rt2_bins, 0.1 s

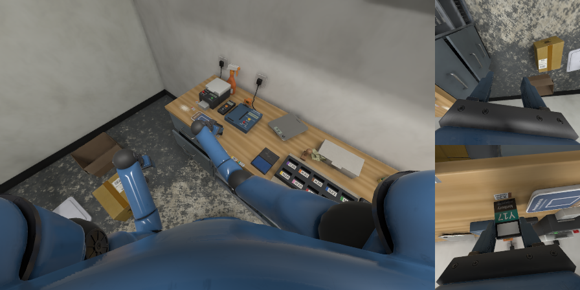R 668 -36 70, 56 -44 -71, 61 79 0, 51. L 423 341 79, 28 10 -95, -34 94 0, 59. Base. Camera 100 -4 764, 54 -3 -84, -6 -100 0

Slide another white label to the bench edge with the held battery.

0 128 128 127 128 128 128 135 128 128 128 128 128 128 94 128 128 128
